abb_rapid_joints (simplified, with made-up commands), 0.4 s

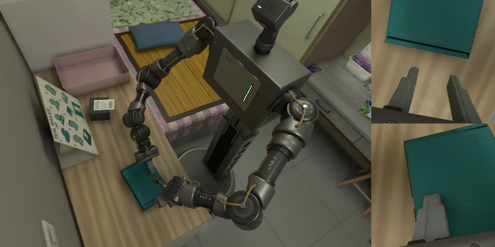R joints 39 20 -64 76 -50 -11 24, 486 -10 83, 5 67 -74, 100 -1 6, 0. L joints 75 26 -107 87 -56 -7 59, 516 155 136, 0 -21 -98, -100 -1 0, 40. Torso joints 929. Base. Camera 750 399 1227, -41 -40 -82, -82 56 14
T_ROB_R: MoveAbsJ [38.8,20.3,-63.8,76.3,-49.8,-11.3,24.3], v10, fine, tool0;
T_ROB_R: g_MoveTo 0.0;
T_ROB_L: MoveAbsJ [74.8,25.7,-106.5,86.7,-55.5,-6.6,59.3], v10, fine, tool0;
T_ROB_L: g_MoveTo 39.7;
Set_torso [929.5];
Set_base [0.0,0.0,0.0];

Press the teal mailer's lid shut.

T_ROB_R: MoveAbsJ [38.2,19.4,-64.5,72.9,-48.3,-10.0,21.8], v40, fine, tool0;
T_ROB_R: g_MoveTo 0.2;
T_ROB_L: MoveAbsJ [74.8,25.5,-106.6,86.3,-55.5,-6.4,59.1], v10, fine, tool0;
Set_base [-0.2,0.0,0.0];
